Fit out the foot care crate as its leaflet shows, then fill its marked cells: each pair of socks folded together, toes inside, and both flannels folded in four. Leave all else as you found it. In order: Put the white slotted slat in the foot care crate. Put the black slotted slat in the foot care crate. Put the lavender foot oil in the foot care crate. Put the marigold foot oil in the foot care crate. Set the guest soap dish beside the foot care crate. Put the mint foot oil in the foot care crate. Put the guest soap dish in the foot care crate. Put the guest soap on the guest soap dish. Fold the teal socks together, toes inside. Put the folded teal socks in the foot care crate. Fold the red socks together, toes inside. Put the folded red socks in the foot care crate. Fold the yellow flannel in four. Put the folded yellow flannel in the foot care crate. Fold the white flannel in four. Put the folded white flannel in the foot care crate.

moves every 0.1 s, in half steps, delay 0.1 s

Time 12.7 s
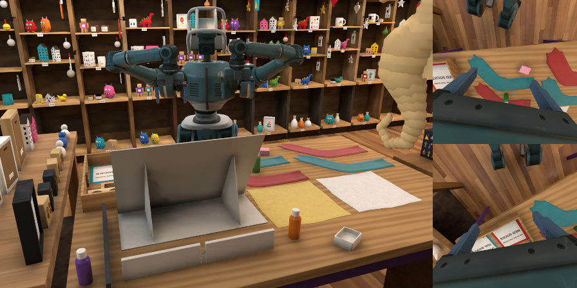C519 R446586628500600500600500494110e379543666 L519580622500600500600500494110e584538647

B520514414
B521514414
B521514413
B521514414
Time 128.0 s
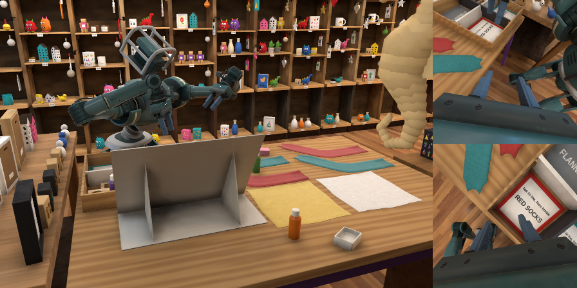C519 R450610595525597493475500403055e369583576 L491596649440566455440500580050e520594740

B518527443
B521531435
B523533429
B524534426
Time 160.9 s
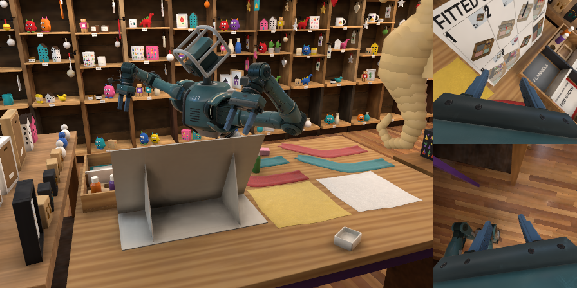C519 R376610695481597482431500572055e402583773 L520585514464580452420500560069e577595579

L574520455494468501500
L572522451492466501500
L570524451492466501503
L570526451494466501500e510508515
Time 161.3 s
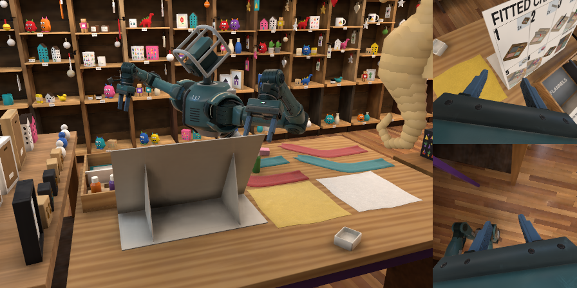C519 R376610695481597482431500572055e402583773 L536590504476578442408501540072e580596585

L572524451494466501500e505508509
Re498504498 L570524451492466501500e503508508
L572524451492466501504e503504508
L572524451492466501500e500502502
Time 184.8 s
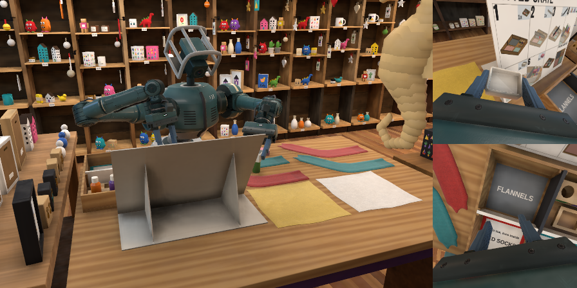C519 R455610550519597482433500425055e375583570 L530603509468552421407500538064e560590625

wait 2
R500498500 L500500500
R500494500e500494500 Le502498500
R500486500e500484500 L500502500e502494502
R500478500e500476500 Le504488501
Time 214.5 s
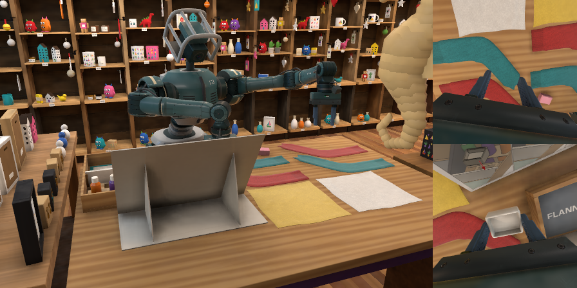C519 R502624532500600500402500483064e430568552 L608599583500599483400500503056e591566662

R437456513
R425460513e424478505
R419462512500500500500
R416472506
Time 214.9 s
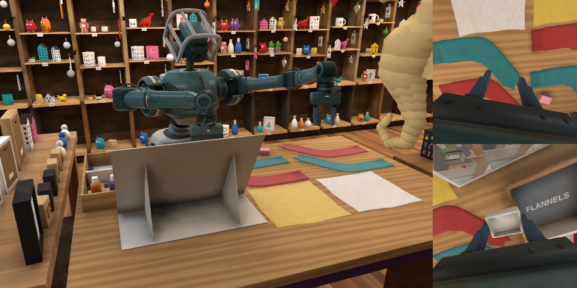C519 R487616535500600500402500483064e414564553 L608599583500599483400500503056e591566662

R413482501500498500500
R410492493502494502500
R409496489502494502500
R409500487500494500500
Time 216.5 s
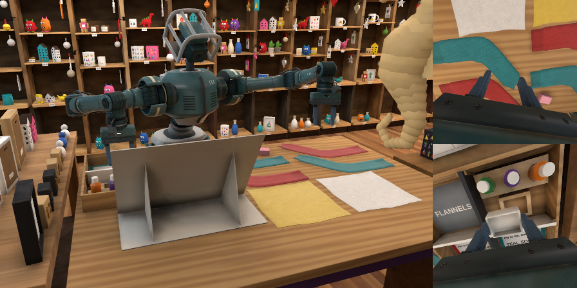C519 R417617526500600501405500469064e365575578 L608599583500599483400500503056e591566662

R464534491
R477532493
R488530498
R494528499
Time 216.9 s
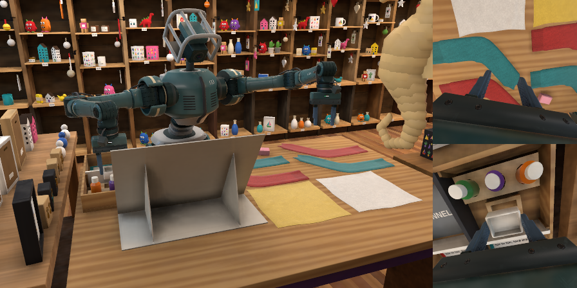C519 R410625524500600501405500469064e362577581 L608599583500599483400500503056e591566662

R498528500
R500526500
R500526500
R500516500
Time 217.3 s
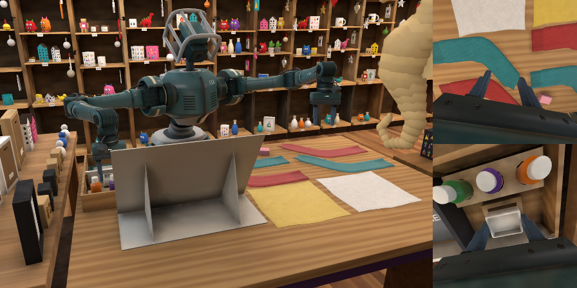C519 R410631524500600501405500469064e362578582 L608599583500599483400500503056e591566662

hold
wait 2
R502500500500498500500
R504500499500496500500
R502502500
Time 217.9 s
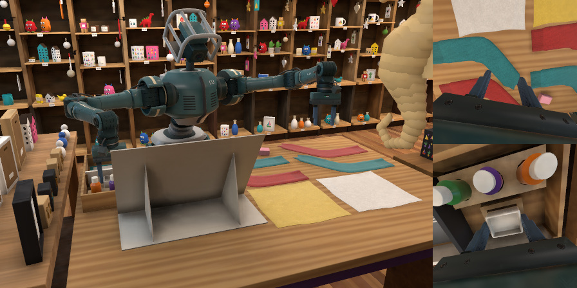C519 R410632524500600500405500468064e362578582 L608599583500599483400500503056e591566662

R500504500
R500506500
R500506500
R500504500
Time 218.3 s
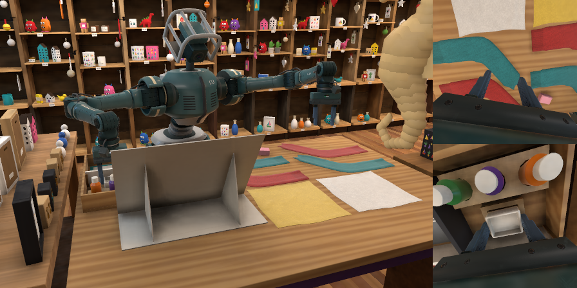C519 R410633524500600501405500467064e362578582 L608599583500599483400500503056e591566662

R500504500
R502504500
R502504500
R500504500
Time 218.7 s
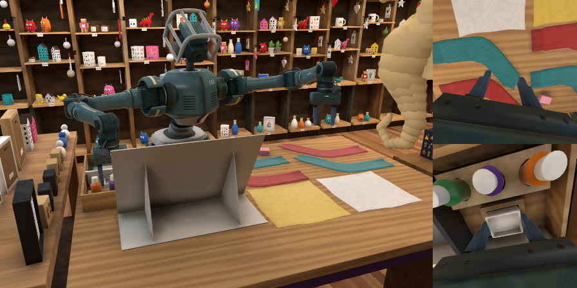C519 R410634524500600501405500467064e362578582 L608599583500599483400500503056e591566662

R500504500
R500506500
R500506500
R500504500
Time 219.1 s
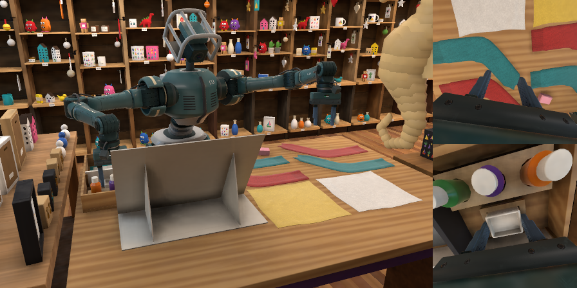C519 R410635524500600501405500467064e362578581 L608599583500599483400500503056e591566662

R500504500
R500506500
R500506500
R500500500
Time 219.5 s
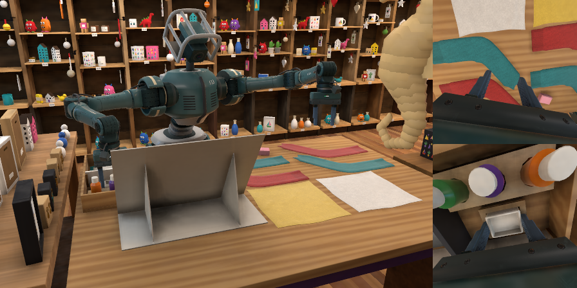C519 R410636524500600501405500467064e362578581 L608599583500599483400500503056e591566662

hold
hold
hold
hold
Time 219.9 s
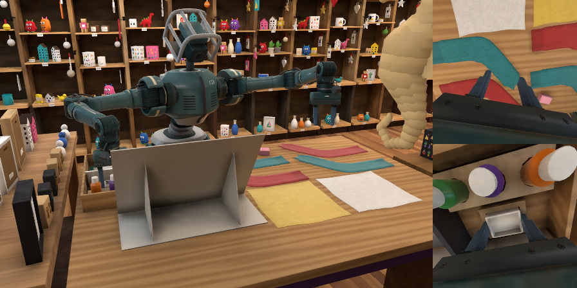C519 R410636524500600501405500467064e362578581 L608599583500599483400500503056e591566662

hold
R500500500500500500510
hold
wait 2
R500494500
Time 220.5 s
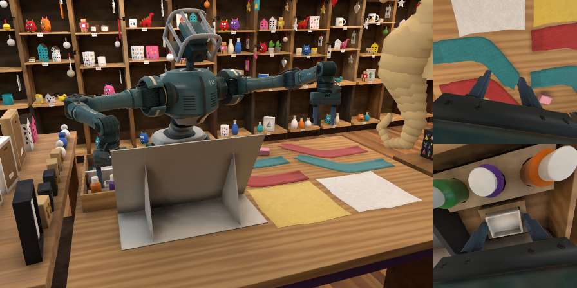C519 R410636524500600501405500467074e362578581 L608599583500599483400500503056e591566662

R500476500
R500458500
R500452502
R500452500
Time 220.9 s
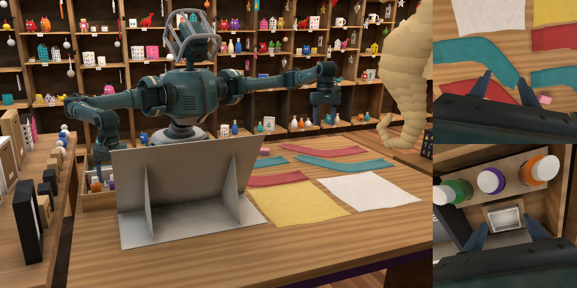C519 R410629524500600500405500468074e362578582 L608599583500599483400500503056e591566662

R500452500
R500456500
R500474502
hold
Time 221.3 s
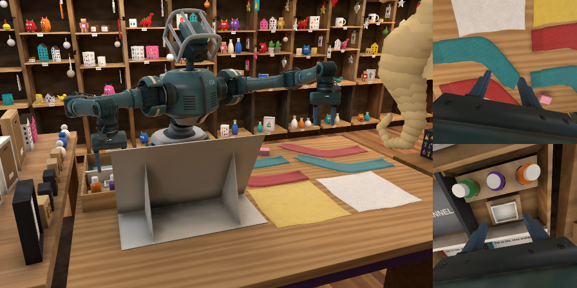C519 R410621524500600500405500468074e362577581 L608599583500599483400500503056e591566662

hold
R529486518500502500500
R556472538500506500500
R572466548498510500500
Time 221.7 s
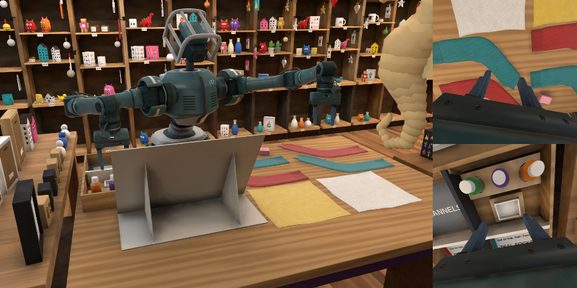C519 R416618528500600500405500469074e363577580 L608599583500599483400500503056e591566662

R572470548498510500500
R574480548500508500500
R576492547502508500500
R578500547502508500500
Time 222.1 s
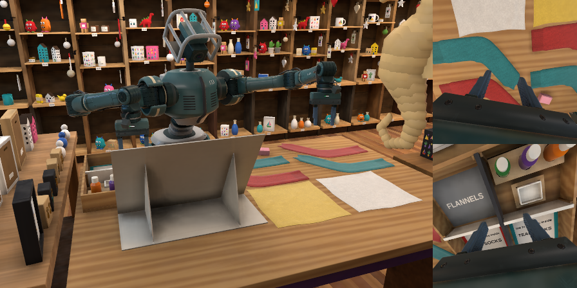C519 R431613538500600499403499476074e368575575 L608599583500599483400500503056e591566662

R580502547500506500500e536482468
R580504547500506500500
R578504547500508500500
R578506547500508500500
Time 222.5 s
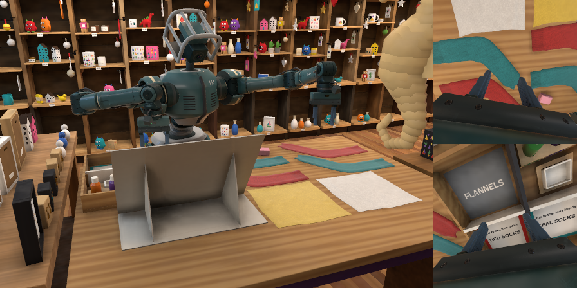C519 R448614548499600500402499481074e377572567 L608599583500599483400500503056e591566662

R580504547500506498500
R580504549502506498500
R580506549502508500500
R580506547500508500500
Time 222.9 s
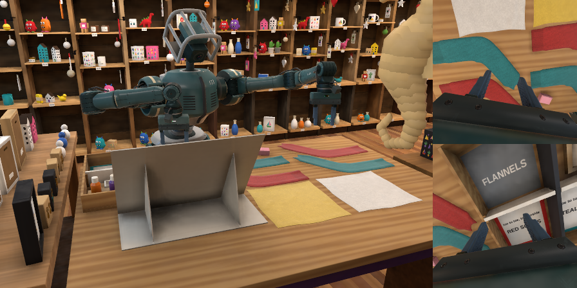C519 R465615559500600500401500486074e390569559 L608599583500599483400500503056e591566662

R578504547500506500500e579480472
R578504547500506500500
R580504547500508500500
R580504547500508498500
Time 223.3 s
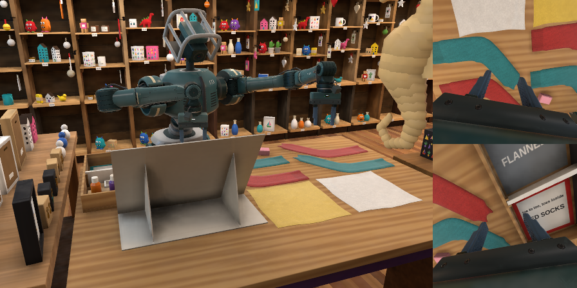C519 R482616569499600500400499492074e408565554 L608599583500599483400500503056e591566662

R580504549500506498500
R578504549500506498500
R580506549500508500500
R580506547500508500500
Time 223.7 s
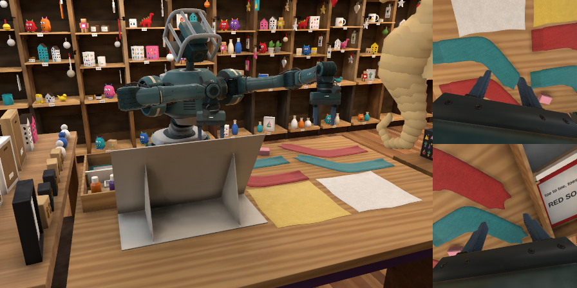C519 R498617579499600500400499497074e428564553 L608599583500599483400500503056e591566662

R578504547500506500500
R578504547500506498500e586490520
R578504549500508498500
R578504549500508498500
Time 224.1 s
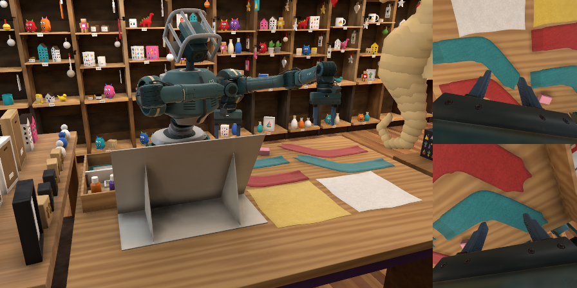C519 R515618589499600499400500502074e447562557 L608599583500599483400500503056e591566662

R576506547500506500500
R571508544500506500500
R565508541500506498500
R554510534500504498500
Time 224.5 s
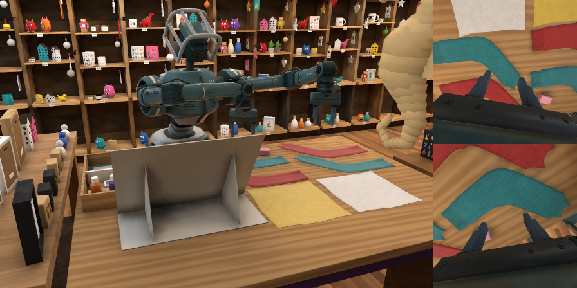C519 R530620599499600499400499507074e463563565 L608599583500599483400500503056e591566662

R547514529
R543516528502502500500
R541516528502504500500
R538516527500504498500
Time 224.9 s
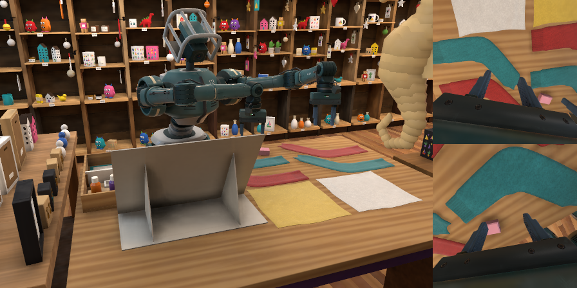C519 R539623605499600500400499509074e473565571 L608599583500599483400500503056e591566662

R538516527
R539516529500502500500
R539516529500502500500
R539516529500502500500
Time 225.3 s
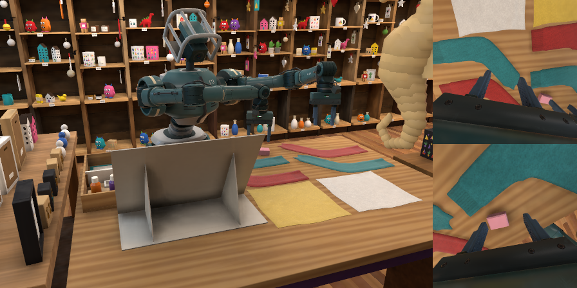C519 R548626611499600500401499511074e480567578 L608599583500599483400500503056e591566662

R536514525500502498500
R525510517500502498500
hold
hold
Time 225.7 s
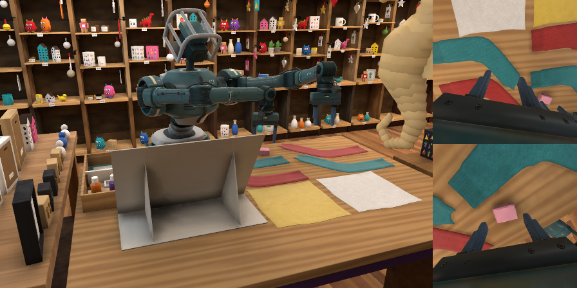C519 R553628614500600500401500512074e485568583 L608599583500599483400500503056e591566662

hold
R500510498500500500497
R500520498500498500496
R498526498
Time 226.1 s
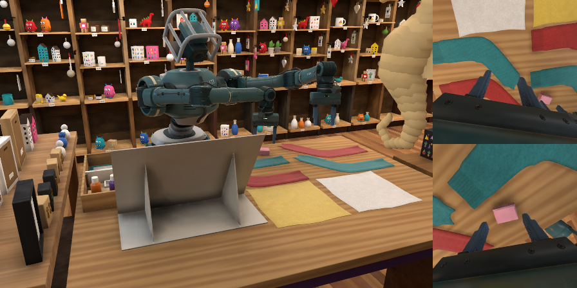C519 R553630614500600500401500511070e485569582 L608599583500599483400500503056e591566662

R498528500500496500500
R498528500
R500526500500496500500
R500526500
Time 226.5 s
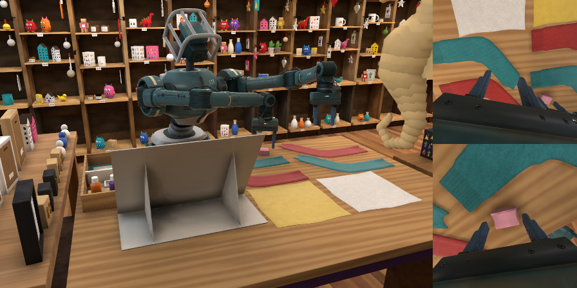C519 R552636614500600500400500509070e485572582 L608599583500599483400500503056e591566662

R500524500500498500500
R500516500
hold
hold
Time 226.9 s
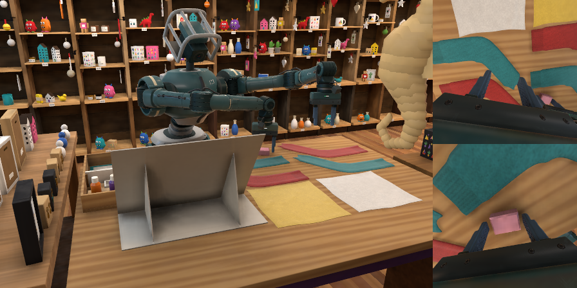C519 R552639614500600500400500508070e485574582 L608599583500599483400500503056e591566662

hold
R498500500500500500496
hold
R500500498500500500496
R500500500500500500496
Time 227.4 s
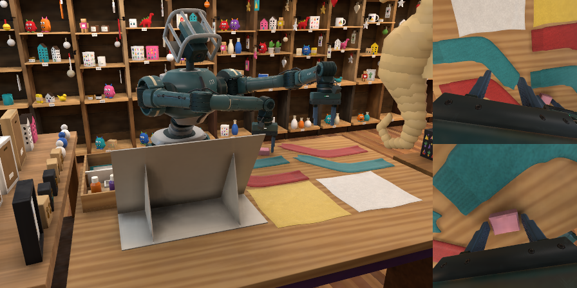C519 R552639614500600500400500508064e485574582 L608599583500599483400500503056e591566662

R500500500500500500496
R500500500500500500496
R500500500500500500496
R500500500500500500496
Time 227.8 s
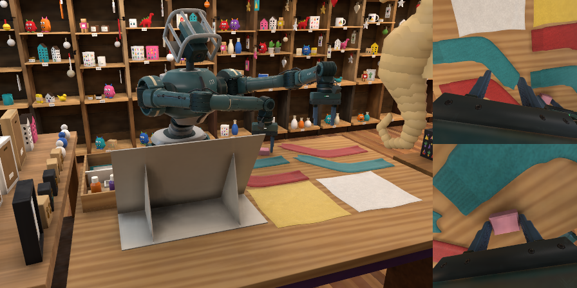C519 R552639614500600500400500508056e485574582 L608599583500599483400500503056e591566662

R500500500500500500496
R500500500500500500496
hold
R500500500500500500496
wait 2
R495478497
R491458493
